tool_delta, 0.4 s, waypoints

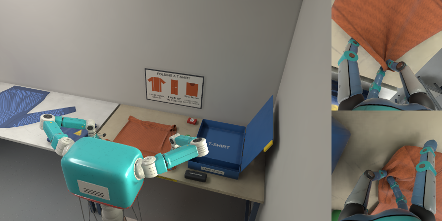R 62 1442 1393, 0 100 1, -92 0 39, 4, tips 0 -9 122, 91 0 113, 0 9 122, -94 0 111. L -560 1430 1538, 0 100 0, 81 0 -59, 0, tips 0 7 125, 75 0 122, 0 -6 126, -75 0 122. Base. Camera 1456, 0 58 82, 100 1 0

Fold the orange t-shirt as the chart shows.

R502502485500500480502t500500500i503500497m500501501r499500499 L500500499500500500500t500468473i500500500m500543457r500500500 B500500500
